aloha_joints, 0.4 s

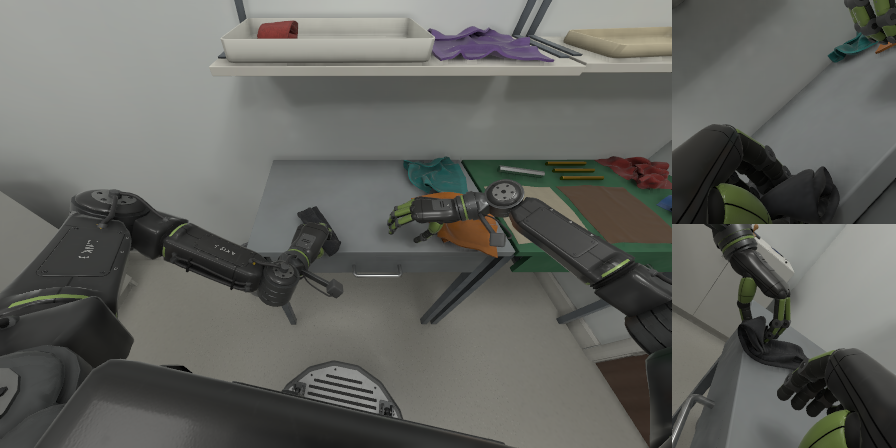R joints 61 45 -67 85 123 -59 -70, 484 -104 831, 0 37 -93, 0 93 37, 62, tips 15 8 124, 21 85 126, 4 85 125, -13 86 121, -28 88 109. L joints 74 43 -116 131 -12 -81 105, 440 107 795, 48 -7 -88, -87 14 -48, 9, tips 16 -37 122, 21 -61 124, 5 -61 124, -13 -58 122, -28 -60 110. Torso joints 337. Base. Head 10 50. Camera 98 13 1301, 63 11 -77, 17 -98 0
[1.290, 0.758, -2.024, 2.289, -0.216, -1.406, 1.839, 0.09, 0.016, -0.037, 0.122, 0.021, -0.061, 0.124, 0.005, -0.061, 0.124, -0.013, -0.058, 0.122, -0.028, -0.060, 0.110, 1.058, 0.789, -1.177, 1.491, 2.151, -1.028, -1.228, 0.64, 0.015, 0.008, 0.124, 0.021, 0.085, 0.126, 0.004, 0.085, 0.125, -0.013, 0.086, 0.121, -0.028, 0.088, 0.109, 0.337, 0.000, 0.000, 0.000, 0.175, 0.872]

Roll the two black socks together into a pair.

[1.456, 0.755, -1.956, 2.270, 0.265, -1.286, 1.711, 0.05, 0.016, -0.040, 0.122, 0.021, -0.060, 0.125, 0.005, -0.060, 0.124, -0.013, -0.058, 0.122, -0.028, -0.060, 0.110, 1.058, 0.790, -1.177, 1.492, 2.151, -1.028, -1.228, 0.64, 0.015, 0.008, 0.124, 0.021, 0.084, 0.126, 0.004, 0.084, 0.125, -0.013, 0.085, 0.121, -0.028, 0.088, 0.109, 0.337, 0.000, 0.000, 0.000, 0.175, 0.872]
